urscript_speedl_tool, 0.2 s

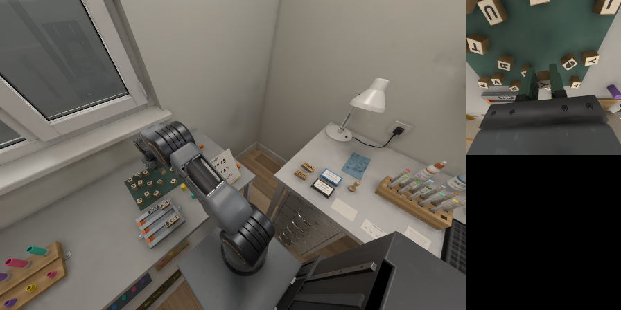R -375 671 492, 1 100 0, 60 0 80, 23. Base. Camera 742, 0 75 66, 100 0 0

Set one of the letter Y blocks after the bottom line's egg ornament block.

speedl(in_tool([-0.145, -0.116, -0.019, -0.01, -0.07, 1.12]), a=5)
rq_move(203)
set_base([0.000, 0.000, 0.00])
